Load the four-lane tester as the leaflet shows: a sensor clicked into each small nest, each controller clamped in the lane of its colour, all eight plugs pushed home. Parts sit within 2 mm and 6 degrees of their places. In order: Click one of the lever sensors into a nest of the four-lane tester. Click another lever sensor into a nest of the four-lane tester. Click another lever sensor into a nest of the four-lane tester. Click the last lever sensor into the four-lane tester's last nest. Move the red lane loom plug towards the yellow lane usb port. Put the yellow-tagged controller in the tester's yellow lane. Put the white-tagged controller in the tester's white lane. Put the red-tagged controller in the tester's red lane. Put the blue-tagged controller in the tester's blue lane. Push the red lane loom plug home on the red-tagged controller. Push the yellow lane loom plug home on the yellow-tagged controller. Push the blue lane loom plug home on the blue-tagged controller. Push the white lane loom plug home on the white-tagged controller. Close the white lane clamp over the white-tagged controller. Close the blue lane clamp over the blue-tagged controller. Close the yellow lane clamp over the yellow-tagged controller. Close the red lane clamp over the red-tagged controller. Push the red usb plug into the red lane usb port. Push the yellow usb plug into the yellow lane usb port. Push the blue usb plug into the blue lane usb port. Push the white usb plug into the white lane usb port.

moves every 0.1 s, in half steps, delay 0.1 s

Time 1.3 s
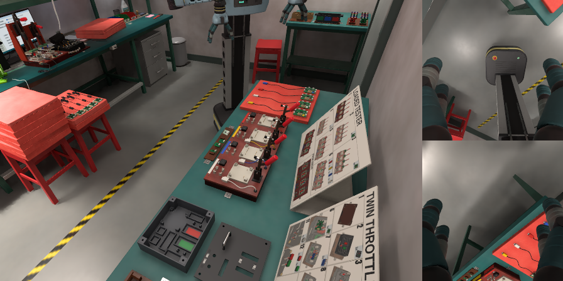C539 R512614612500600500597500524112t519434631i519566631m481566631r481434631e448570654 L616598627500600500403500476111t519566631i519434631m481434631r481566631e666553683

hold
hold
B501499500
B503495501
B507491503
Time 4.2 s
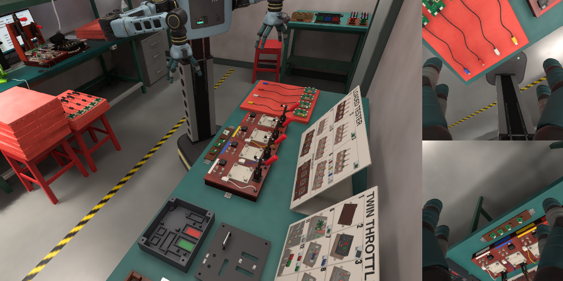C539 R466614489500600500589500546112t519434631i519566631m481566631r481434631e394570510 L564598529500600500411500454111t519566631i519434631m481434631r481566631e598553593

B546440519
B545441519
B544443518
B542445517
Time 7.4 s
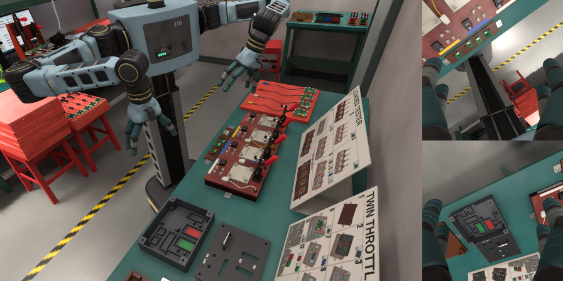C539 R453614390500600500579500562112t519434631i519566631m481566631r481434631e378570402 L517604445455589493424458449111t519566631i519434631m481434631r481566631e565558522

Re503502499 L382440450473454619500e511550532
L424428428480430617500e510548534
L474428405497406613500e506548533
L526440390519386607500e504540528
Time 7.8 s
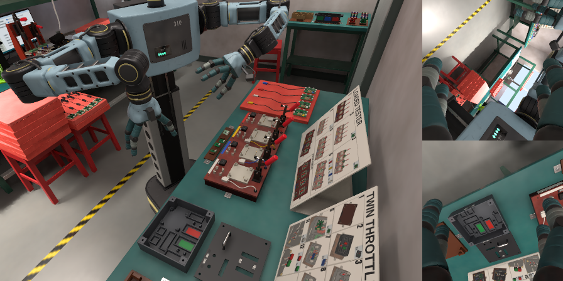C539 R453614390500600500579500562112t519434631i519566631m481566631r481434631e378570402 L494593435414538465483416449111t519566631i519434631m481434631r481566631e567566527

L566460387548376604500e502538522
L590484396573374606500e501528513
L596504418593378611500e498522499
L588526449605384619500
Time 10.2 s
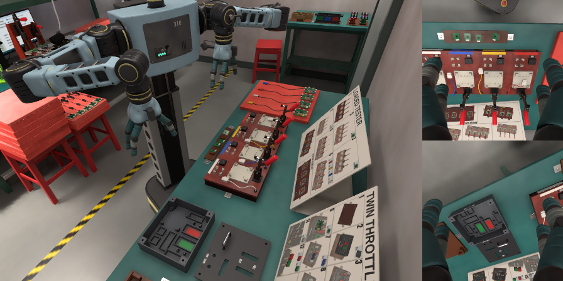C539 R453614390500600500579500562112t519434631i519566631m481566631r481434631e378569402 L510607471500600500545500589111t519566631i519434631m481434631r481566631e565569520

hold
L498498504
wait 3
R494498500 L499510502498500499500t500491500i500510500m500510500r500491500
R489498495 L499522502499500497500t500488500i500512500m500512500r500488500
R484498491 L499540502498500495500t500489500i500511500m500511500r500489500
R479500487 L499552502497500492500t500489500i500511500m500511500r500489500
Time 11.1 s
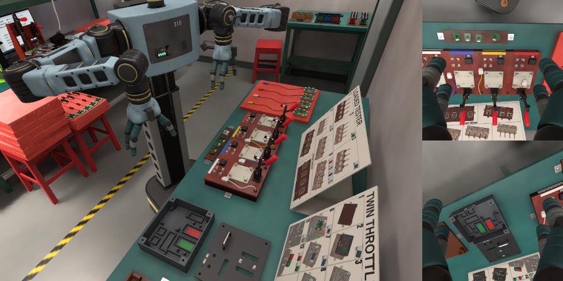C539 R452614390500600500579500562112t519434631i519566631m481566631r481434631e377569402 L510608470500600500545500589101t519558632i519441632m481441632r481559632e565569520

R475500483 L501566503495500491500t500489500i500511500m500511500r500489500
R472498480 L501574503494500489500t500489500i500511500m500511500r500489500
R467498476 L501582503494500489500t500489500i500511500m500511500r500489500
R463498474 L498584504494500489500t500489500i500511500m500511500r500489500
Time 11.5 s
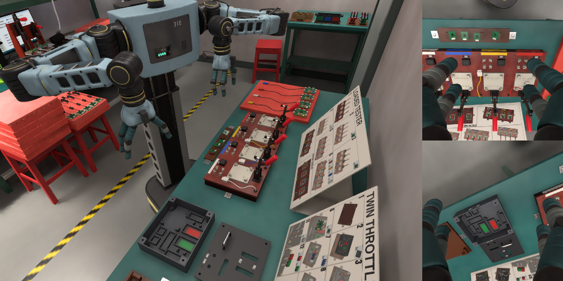C539 R448614387500600500579500562112t519434631i519566631m481566631r481434631e374569404 L510618470505600498545500589075t519545631i519453631m481453631r481547632e565573520

R461498473 L499586502494502489500t500489500i500511500m500511500r500489500
R461498473 L499586502494502489500t500488500i500511500m500511500r500489500
R465498475 L501584503494500489500t500488500i500512500m500512500r500488500
R468498478 L499580502493500491500t500487500i500512500m500512500r500488500
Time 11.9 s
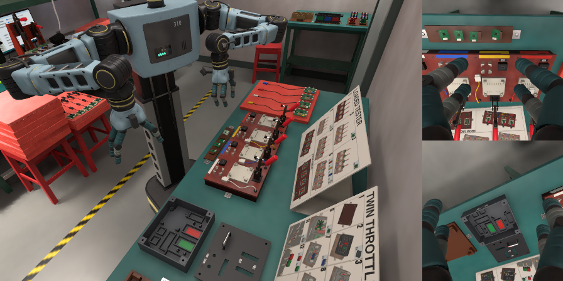C539 R442614382500600500579499562112t519434631i519566631m481566631r481434631e370569406 L510631470511599495545499589050t519532632i519466632m481466632r481535632e564579520

R473498482 L501574503493500491500t500492499i500513499m500513499r500487499
R476498486 L498564504495500491500t500494499i500506499m500506499r500494499
R481498488 L500550504494500493500t500496500i500506500m500506500r500494500
R486500492 L498538504t500499499i500502499m500502499r500497499
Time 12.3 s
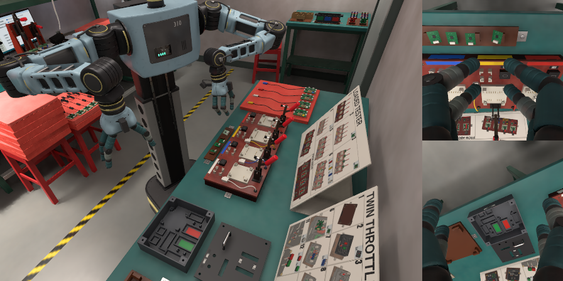C539 R437613378500600500579499562112t519434631i519566631m481566631r481434631e367568408 L510645470517598492545499589024t519519631i519479631m481479631r481521631e562586519

R491500496 L501522503497502497500t500496499i500508498m500508498r500492498
L499512502t500499500i500502500m500502500r500498500
Lt500496500i500506499m500506499r500494499
L499500502500500500500t500502501i500498501m500498501r500502501
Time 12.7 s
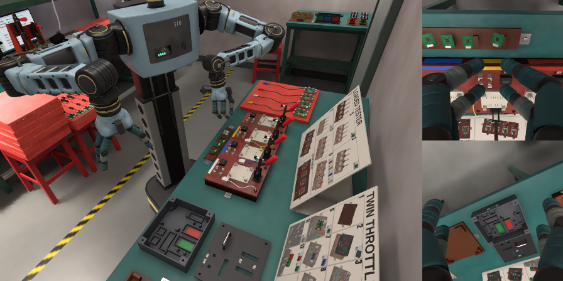C539 R436614377500600500579500562112t519434631i519566631m481566631r481434631e366568409 L510649470519598491546500589016t519516630i519484630m481484630r481516630e562587519

Lt500501501i500499501m500499501r500501501
R501498503
L498504504504500500500t500499500i500501500m500501500r500499500
L498510506509502499500t500494498i500508498m500508498r500492498
L494522508520504499500t500498499i500502499m500502499r500498499
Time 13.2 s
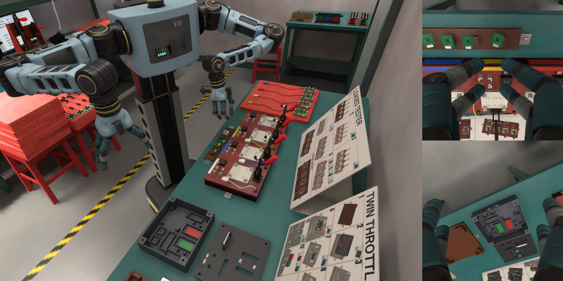C539 R436614377500600500579500562112t519434631i519566631m481566631r481434631e366568409 L510649470519598491546499589017t519517631i519483631m481483631r481517631e562587519

L492534510528508501500t500496499i500506498m500506498r500494498e485506463
L489542511537510500500t500501500i500500501m500500501r500500501e478512454
L487546512539510499500t500497499i500505499m500505499r500495499
L487548512542510498500t500502501i500497501m500497501r500503501
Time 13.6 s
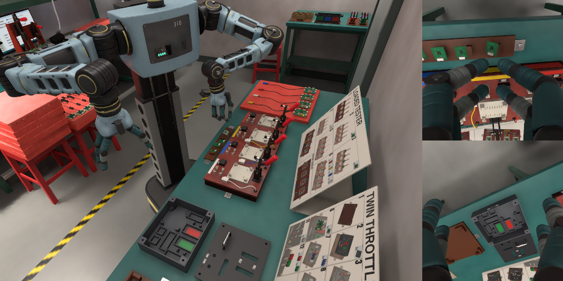C539 R436614377500600500579500562112t519434631i519566631m481566631r481434631e367568408 L509653471519598504549488587008t519513630i519488630m481488630r481512630e560589514

L486548514541510500500t500498500i500502499m500502499r500498499
L488544513537510500500t500503501i500498501m500498501r500502501
L489534511528508501500t500499499i500504499m500504499r500496499
L493522508520506499500t500496498i500508497m500508497r500492497
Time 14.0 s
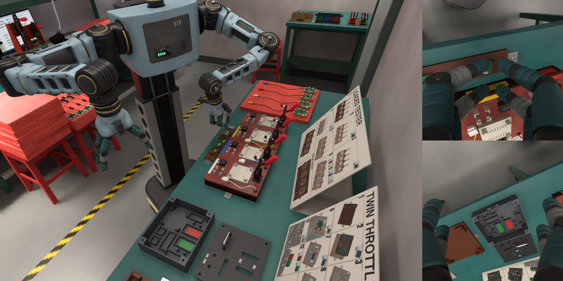C539 R436614377500600500579500562112t519434631i519566631m481566631r481434631e367568409 L507662473521594527553466578008t519513630i519488630m481488630r481512630e553594505

L496512505t500494497i500510496m500510496r500490496
Lt500495498i500507497m500507497
Lt500503503i500493504m500494503r500506503
Lt500504503i500492504r500507503
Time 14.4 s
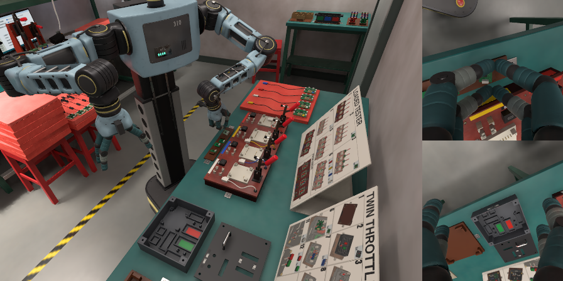C539 R436614377500600500579500562112t519434631i519566631m481566631r481434631e367568409 L506664474521592533555461574000t519509628i519495628m481493628r481506628e551595503

hold
L501502503i500496501
L501518503503500503500
L501534503507498505500m500499500
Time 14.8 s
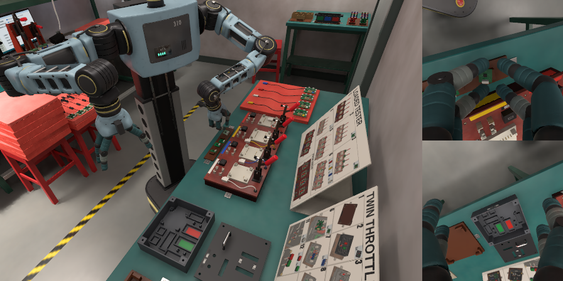C539 R436614377500600500579500562112t519434631i519566631m481566631r481434631e367568409 L506664474521592532555461574008t519513631i519488631m481488631r481512631e551595503

L501542503507498505500
L502538501
L502524501501500503500
hold
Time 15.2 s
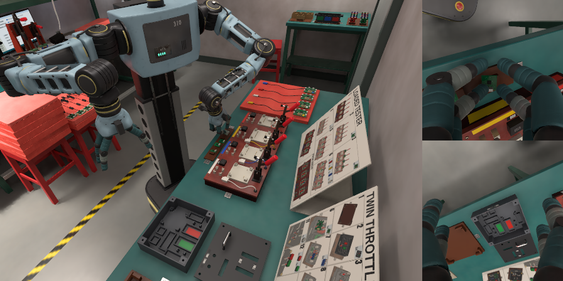C539 R436614377500600500579500562112t519434631i519566631m481566631r481434631e367568409 L506670474519591536555460573009t519513631i519487631m481487631r481513631e550598503

hold
hold
hold
Lt500495500i500505500m500505500r500495500
hold
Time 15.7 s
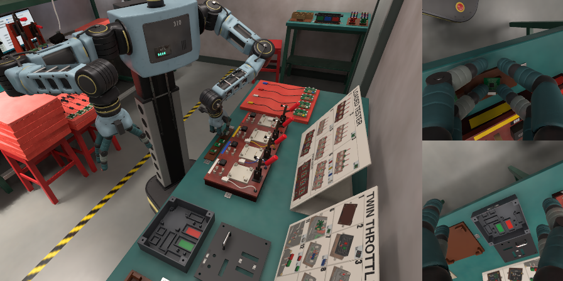C539 R436614377500600500579500562112t519434631i519566631m481566631r481434631e367568409 L506671474518592536555460573009t519513631i519487631m481487631r481513631e550598504

Lt500495500i500505500m500505500r500495500
Lt500495500i500506500m500501500r500499500
Lt500498499i500503498m500504498r500495498
Lt500496498i500507497m500509496r500490496
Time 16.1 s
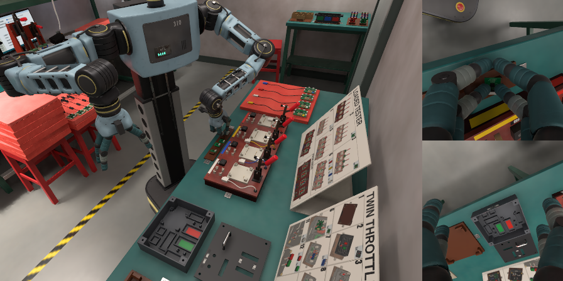C539 R436614377500600500579500562112t519434631i519566631m481566631r481434631e367568409 L506671474518592536556460573000t519507631i519493631m481490632r481510632e550598504

Lt500497498i500505497m500508497r500492497
Lt500499499i500503498m500506497r500494497
Lt500499499
hold
L500498504
L502478505
L510456508496498500500
L536438517487494505500
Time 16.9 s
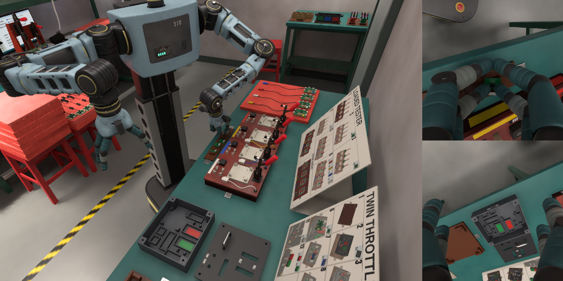C539 R436614377500600500579500562112t519434631i519566631m481566631r481434631e367568409 L507669474518592535555461573000t519507630i519493630m481490631r481510631e551597504

L566432529477490510500
L594446541466486514500
L608464547461484516500
L611480550459482516500
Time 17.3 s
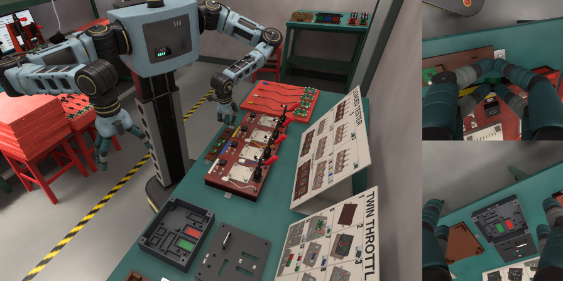C539 R436614377500600500579500562112t519434631i519566631m481566631r481434631e367568409 L516660478511596524553474580000t519507630i519493630m481490631r481510631e559591516

L608490548462482515500
L587500540467486512500m500506498
L563510530477490510500
L536510517
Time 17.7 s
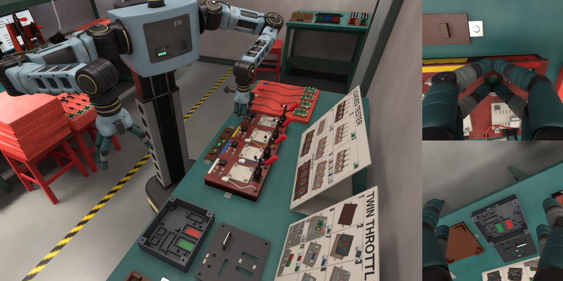C539 R436613377500600500579500562112t519434631i519566631m481566631r481434631e366568409 L532659484502600504547496588000t519507630i519493630m481490631r481510631e565583544

L518506509493498501500
hold
hold
hold
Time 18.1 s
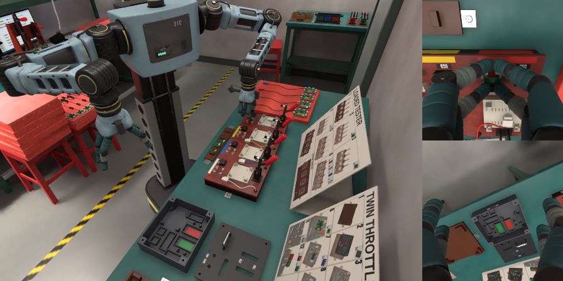C539 R436614377500600500579500562112t519434631i519566631m481566631r481434631e367568408 L536660485500600500546500589000t519507630i519493630m481490631r481510631e565581552

L499500502
L499504502
L500512500
L500518500500498500500
L500518500
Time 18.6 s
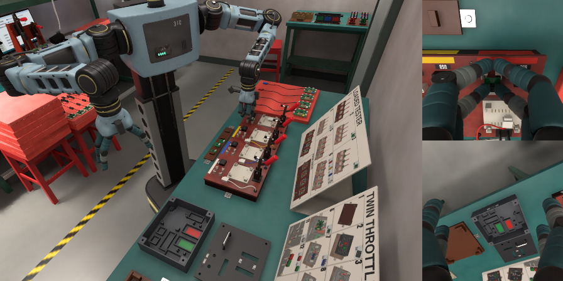C539 R436614377500600500579500562112t519434631i519566631m481566631r481434631e367568408 L536661485500600500546500589000t519507630i519493630m481490631r481510631e565581552

L499518502
L499516502
L499516502
L499516502502500501500
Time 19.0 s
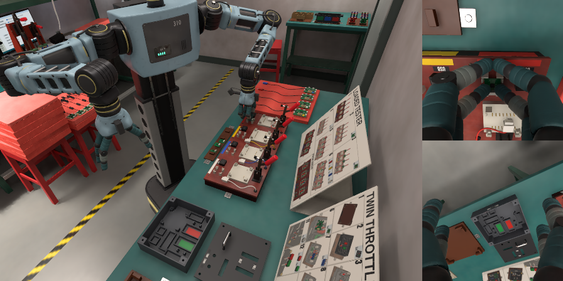C539 R436613377500600500579500562112t519434631i519566631m481566631r481434631e367568408 L535663485501600499545500589000t519507630i519493630m481490631r481510631e565582551

hold
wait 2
L500508504t500499500i500502500m500505499r500494499
L500504504500500500500t500504500i500497500m500500499r500499499
Lt500509501i500492501m500495500r500504500
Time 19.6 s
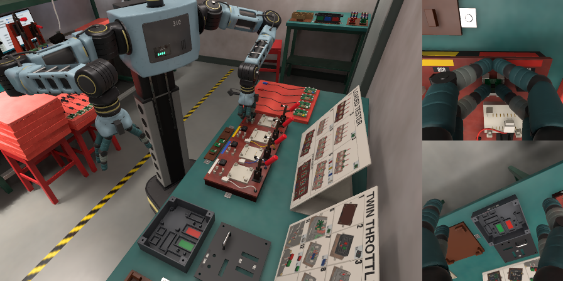C539 R436614377500600500579500562112t519434631i519566631m481566631r481434631e367568408 L535663485502600500545500589000t519507630i519493630m481490631r481511631e565582551

Lt500509500i500490500m500493500r500506500
Lt500507501i500492501m500492501r500507501
L499502502t500503500m500491502r500508502
Lm500492502r500507502
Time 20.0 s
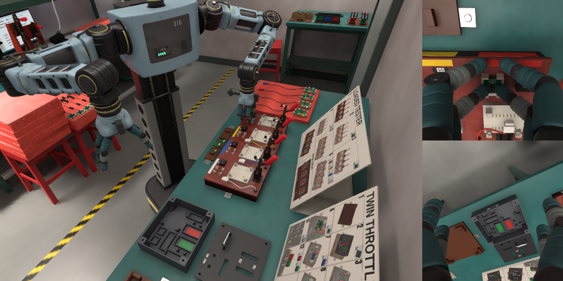C539 R436614377500600500579500562112t519434631i519566631m481566631r481434631e367568408 L535664485502600499545500589016t519516631i519484631m481486630r481515630e565583551

Lr500505501
L497486501m500499500r500501500
L496464500501500503500m500502500r500498500
L477454486
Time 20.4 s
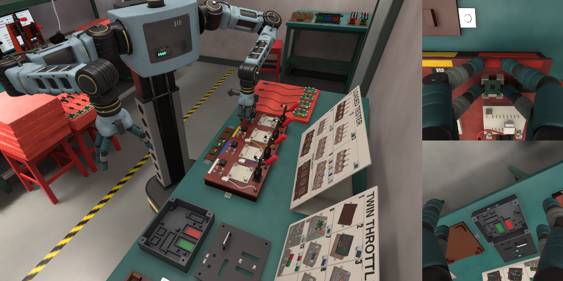C539 R436614377500600500579500562112t519434631i519566631m481566631r481434631e367568408 L535664485502600500545500589017t519517631i519483631m481480631r481520632e565583551

L444462462e507506440
L410476439e506522396
L389490422m500501500
L381496417
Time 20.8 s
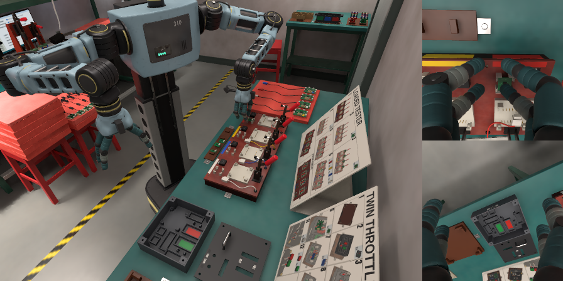C539 R436613377500600500579500562112t519434631i519566631m481566631r481434631e367568408 L527657479501600500545500589017t519517631i519483631m481482631r481517632e565584539

L377500415
L381508415
R498498504 L389522411
L409530415
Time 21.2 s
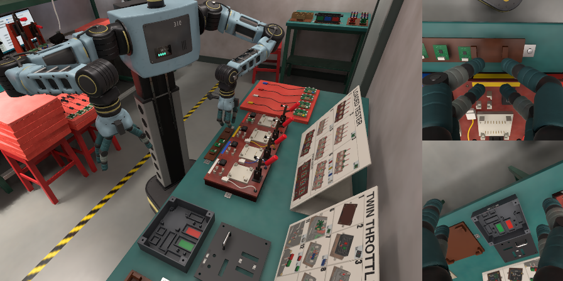C539 R436614377500600500579500562112t519434631i519566631m481566631r481434631e367568408 L508658465501600501545499589017t519517631i519483631m481483631r481517632e559592516

L430530428e446526415
L454524449
L475514472
hold
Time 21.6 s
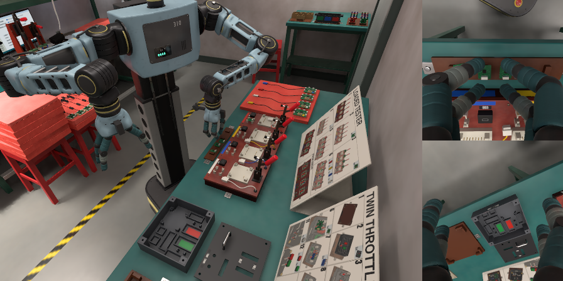C539 R436614377500600500579500562112t519434631i519566631m481566631r481434631e367568409 L497663454501600501545498589017t519517631i519483631m481483631r481517632e551596504

hold
hold
hold
hold
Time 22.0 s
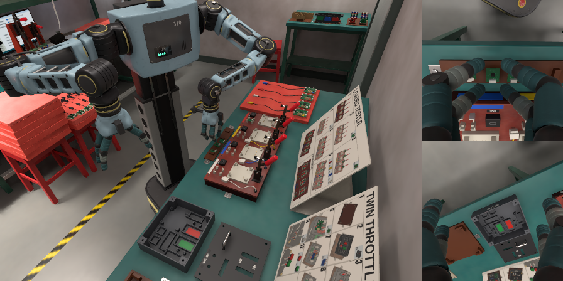C539 R436614377500600500579500562112t519434631i519566631m481566631r481434631e366568409 L496663453500600500545499589017t519517631i519483631m481483631r481517632e551596504

hold
L501516503
L502532505
L500542504
L500540504
